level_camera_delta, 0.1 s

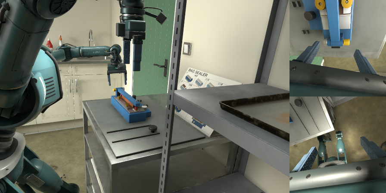R -36 98 611, 0 100 0, 31 0 -95, 110. L -153 327 1231, 6 99 13, -98 8 -17, 88. Base. Camera 481, 2 31 95, 100 -5 0

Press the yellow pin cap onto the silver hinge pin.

R500500500 L504500502492484503500 B500500500
